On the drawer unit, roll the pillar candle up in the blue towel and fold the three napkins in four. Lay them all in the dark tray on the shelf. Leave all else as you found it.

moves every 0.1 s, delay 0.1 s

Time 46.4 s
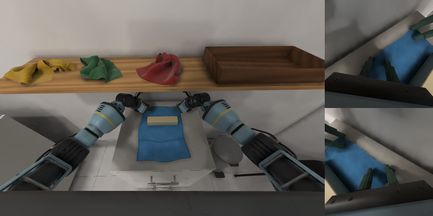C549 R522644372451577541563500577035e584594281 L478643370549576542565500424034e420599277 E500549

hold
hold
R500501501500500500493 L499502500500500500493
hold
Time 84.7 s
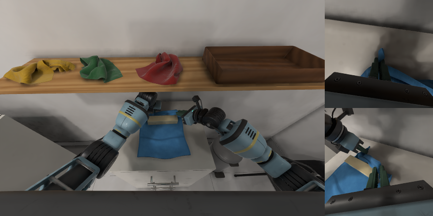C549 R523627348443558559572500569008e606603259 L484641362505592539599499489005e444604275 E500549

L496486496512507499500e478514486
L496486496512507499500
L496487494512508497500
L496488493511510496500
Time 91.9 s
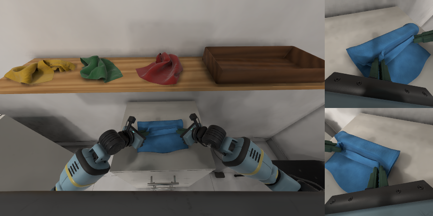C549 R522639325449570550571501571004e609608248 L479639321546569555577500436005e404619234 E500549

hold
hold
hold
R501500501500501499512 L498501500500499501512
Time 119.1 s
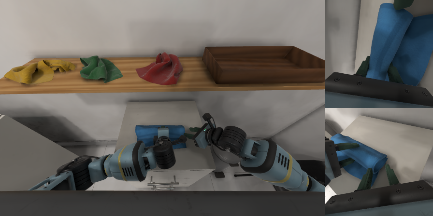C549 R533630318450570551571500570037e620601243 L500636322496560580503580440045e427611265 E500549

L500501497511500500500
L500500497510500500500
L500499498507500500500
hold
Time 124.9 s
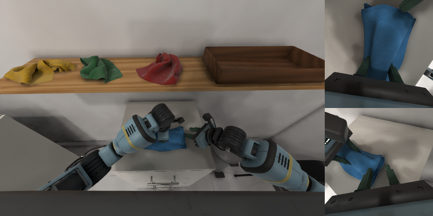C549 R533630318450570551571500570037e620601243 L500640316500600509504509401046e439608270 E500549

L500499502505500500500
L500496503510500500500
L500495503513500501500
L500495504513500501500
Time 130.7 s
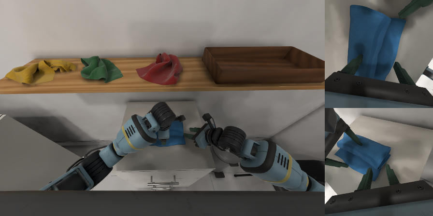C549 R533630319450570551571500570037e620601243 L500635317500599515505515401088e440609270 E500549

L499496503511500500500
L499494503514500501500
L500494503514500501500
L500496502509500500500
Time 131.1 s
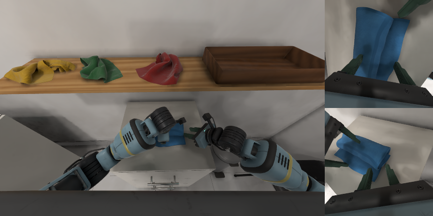C549 R533630318450570551571500570037e620601243 L500633318499595530504530405088e437609269 E500549

hold
hold
hold
hold
L500498518500500500506
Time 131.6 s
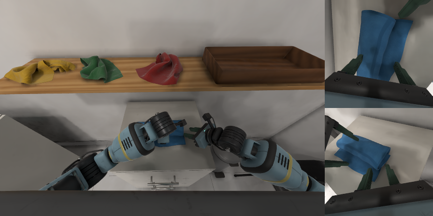C549 R533630318450570551571500570037e620601243 L500632318498593538504538407088e436610268 E500549

L500497533
L500501527497500500500
L500507511493500500500
L500510503492500500500
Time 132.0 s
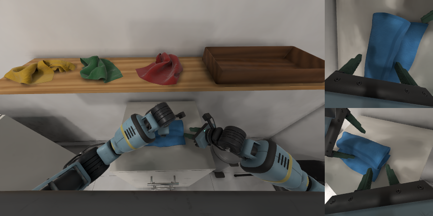C549 R533630318450570551571500570037e620601243 L500632328498594534504534406094e437606272 E500549

L500510502492500500500
L500510501490500499500
L500508501488500499500
L500507501488500499500
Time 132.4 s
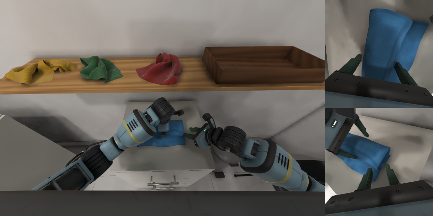C549 R533630318450570551571500570037e620601243 L500637329499598518505518402094e441604274 E500549

L500506500489500500500
L500505499493500500500
hold
hold
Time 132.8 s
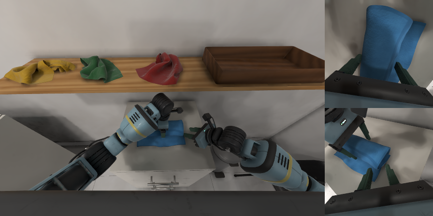C549 R533630318450570551571500570037e620601243 L500639329500600507505507400094e444603276 E500549

L500500500500500500500
L500500501501500500500
L500498500506500500500
L500496499511500501500
L500495499513500501500
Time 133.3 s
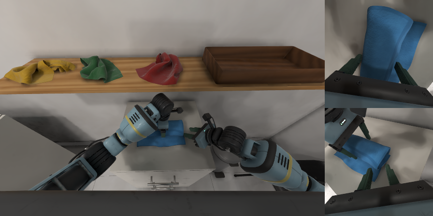C549 R533630318450570551571500570037e620601243 L500638329500599513505513401094e442604274 E500549

L500495499514500500500
L500495500514500500500
L500494500513500501495
L500496502512500501500
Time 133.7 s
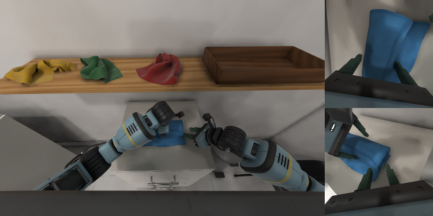C549 R533630318450570551571500570037e620601243 L500636329499595531504531405094e438607272 E500549

L500498503512500500495
L499499504512500500500
L500498504511500500495
L500499504508500500500
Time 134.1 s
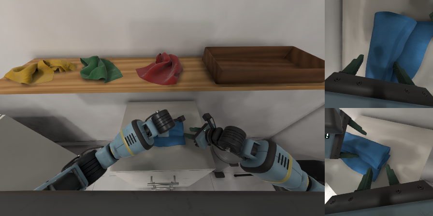C549 R533630318450570551571500570037e620601243 L500634330498587550504550413079e434609270 E500549

L500501503505500501495
L500502503503500501500
L500502503503500500495
L500501503503500500500
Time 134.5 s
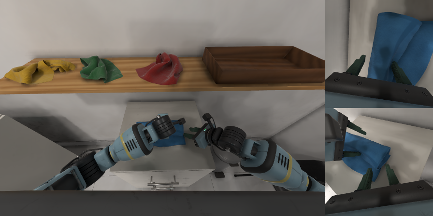C549 R533630318450570551571500570037e620601243 L500634331497583556504556417074e434609269 E500549

L500501503502500500495
L500501503497500500500
L500502502491500500495
L500503501489500499500
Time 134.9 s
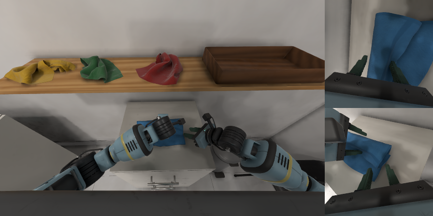C549 R533630318450570551571500570037e620601243 L500635332497584555504555416059e435608270 E500549

L500503501489500499500
L500502500493500500500
hold
hold
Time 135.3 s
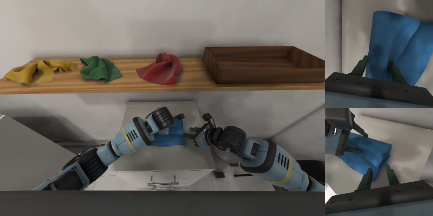C549 R533630318450570551571500570037e620601243 L500636333498590544504544410059e436607271 E500549

hold
hold
L500501501495500500500
L500502501490500500500
L500503502489500499500
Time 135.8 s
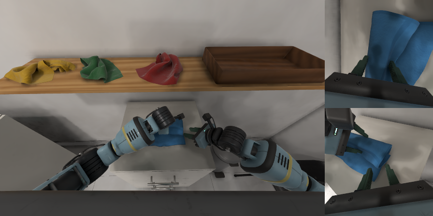C549 R533630318450570551571500570037e620601243 L500636333498591541504541409059e437607272 E500549

L500503501489500499500
L500501500
L500500500498500500500
hold
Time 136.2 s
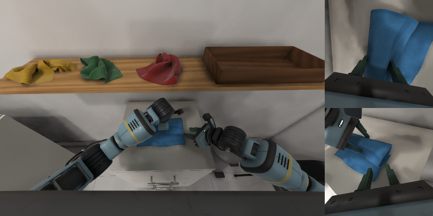C549 R533630318450570551571500570037e620601243 L500637333499596528505528404059e440604274 E500549

hold
L500502500496500500500
L500503501492500500500
L501502501491500500500
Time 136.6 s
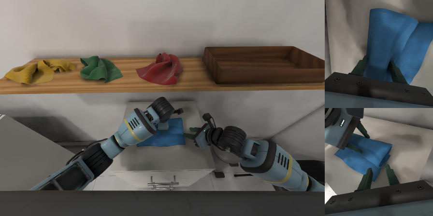C549 R533630318450570551571500570037e620601243 L500638333499597524505524403059e441604275 E500549

L500502500491500500500
L500502500491500499500
L500502500491500499500
hold
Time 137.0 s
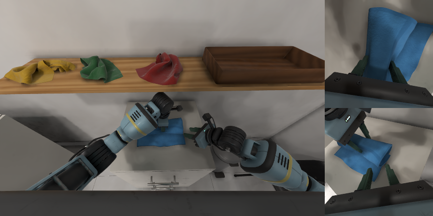C549 R533630318450570551571500570037e620601243 L500639333500599510505510401059e444601277 E500549

hold
hold
L500500499
L500500497500500500495
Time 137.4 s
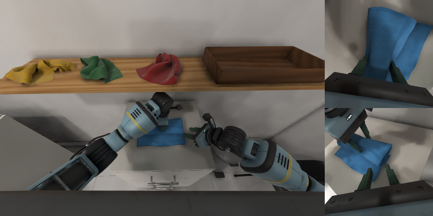C549 R533630318450570551571500570037e620601243 L500639333500600508505508400059e445600278 E500549

hold
L500501499500500500495
hold
L500500500500500500495
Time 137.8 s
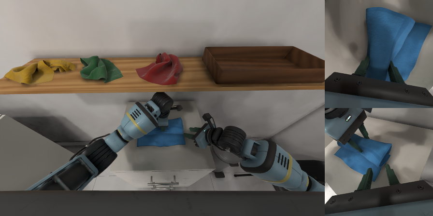C549 R533630318450570551571500570037e620601243 L500639333500600508505508400050e445601277 E500549

hold
L500501501500500500495
hold
hold
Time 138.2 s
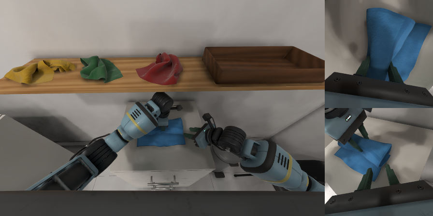C549 R533630318450570551571500570037e620601243 L500639333500600507505507400046e445601278 E500549

hold
L500499500506500501495
L500497499513500501500
L499496499515500501500
L499496499515500500500
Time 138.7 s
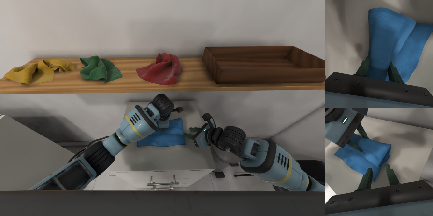C549 R533630318450570551571500570037e620601243 L500638332499598519505519402046e443603276 E500549

L500496500514500500500
L501497499512500500500
L500497499511500501500e490504497
L500498499511500501500
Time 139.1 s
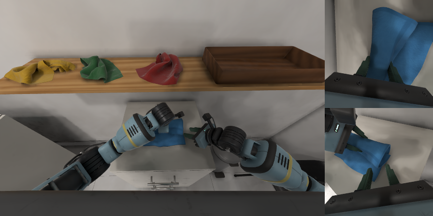C549 R533630318450570551571500570037e620601243 L500636332498592540504540408045e437606272 E500549

L500498499512500500500
L500497499512500500500
L500498500512500501500
L500499501512500501500
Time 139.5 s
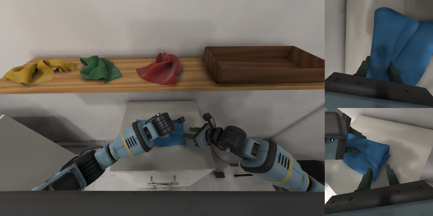C549 R533630318450570551571500570037e620601243 L500635332497583556504556417045e433608270 E500549

L500500500512500500500
L500499500512500500500
L500499501512500501500
L500499501513500501500
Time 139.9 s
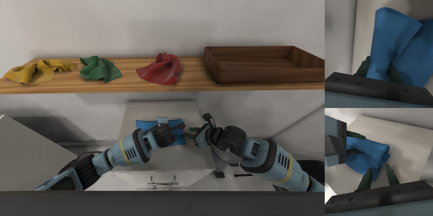C549 R533630318450570551571500570037e620601243 L500635332497572570503570428045e431610267 E500549

L500499501513500500500
L500500502513500500500
L500500503513500501500
L500501502513500501500
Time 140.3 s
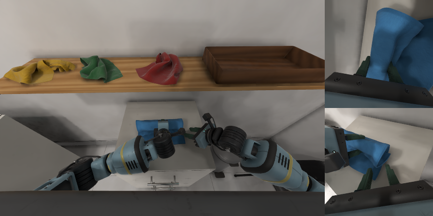C549 R533630318450570551571500570037e620601243 L500635333496559581503581441045e429612265 E500549

L500501502513500500500
L500501502512500500500
L500503501508500501500
L499505500
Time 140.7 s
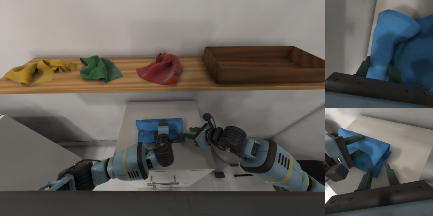C549 R533630318450570551571500570037e620601243 L500636334496543590502590457045e428613262 E500549

L499504500500500500505
hold
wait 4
L499496502500499500500e500496504
L499488503501499500500
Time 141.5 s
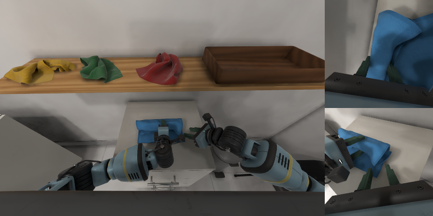C549 R533630318450570551571500570037e620601243 L500636333496541591502591459045e428614262 E500549

L500483503502500500500
L500482502502500500500
L500491500502500500500
L500502497
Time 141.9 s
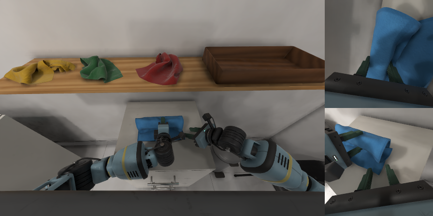C549 R533630318450570551571500570037e620601243 L500630334496540592502592460045e428612264 E500549

L500508496
L500507496
L500507496
L500506495499500501500
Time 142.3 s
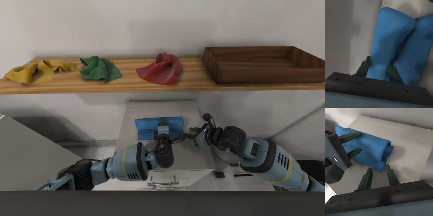C549 R533630318450570551571500570037e620601243 L500632333496539592502592461045e427613263 E500549

L500505495
L500505494
L500506494
L500505495499500500500
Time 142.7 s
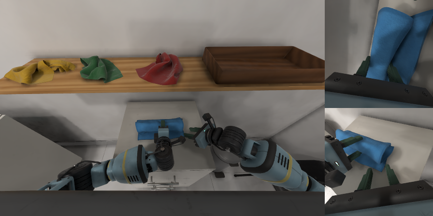C549 R533630318450570551571500570037e620601243 L500635331496540592502592460045e428614261 E500549

L500503497
hold
hold
hold
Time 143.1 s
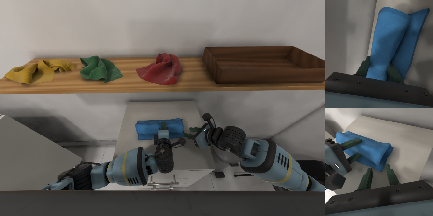C549 R533630318450570551571500570037e620601243 L500636330496541591502591460045e427615260 E500549

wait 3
L500501500
L500501500500500500512
L500499501
L500496501500500500505
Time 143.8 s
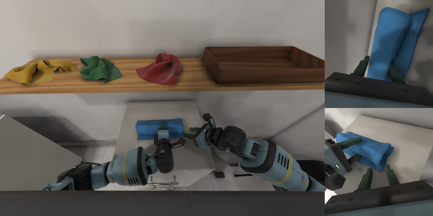C549 R533630318450570551571500570037e620601243 L500636330496540592502592460057e427615260 E500549

L500495495
L500492488
L500490484e497501499
L500491484
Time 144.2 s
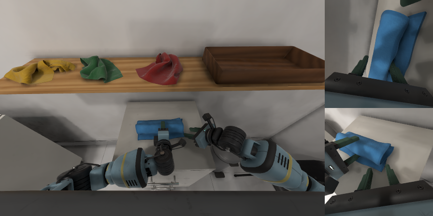C549 R533630318450570551571500570037e620601243 L500633327496540591502592460059e427615260 E500549

L500495490
L500498497500500500503
L500500500
hold
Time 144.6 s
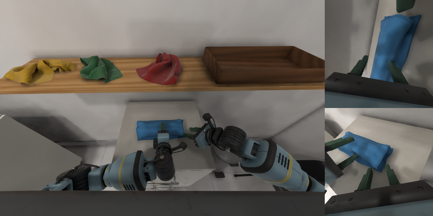C549 R533630318450570551571500570037e620601243 L500631323496540591502592460062e426615259 E500549

hold
hold
hold
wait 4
R499499501500496500503 L500501497499503506503
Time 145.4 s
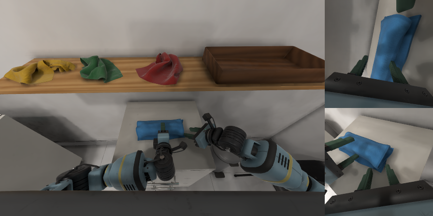C549 R533630318450570551571500570037e620601243 L500631323496540591502592460062e426615259 E500549

R498499502500492499505 L499501494499506512507
R498499503499491499500 L498502493499508515500
R497499502499491499500 L498502493499508515504
R497498502499491499500 L499501493499508515500
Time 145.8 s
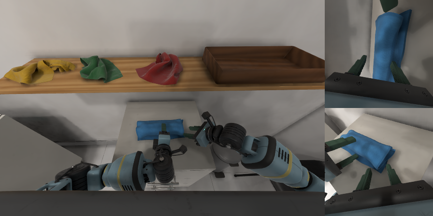C549 R532630319446571546565500576042e621599245 L499632321497541591485590459069e425614261 E500549

R498498502500491499503e503491510 L499502493499507515504
R498499502500492499500 L499502493499507515500
R498499502499492499500 L499502493499508515504
R497499502499491499500 L498501493499508515500e496493509
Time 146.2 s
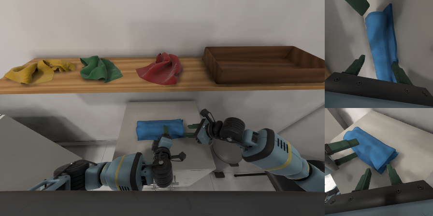C549 R531629320442572538555499584045e622596249 L499633318498542591461583460077e423612263 E500549

R498498502500491499503 L498502493498508515503e497492509
R498498502499491499500 L498502493498507515500e498494507
R498498502499491499500 L499502493499507514504e499495506
R498499502499492499500 L499502492499508514500
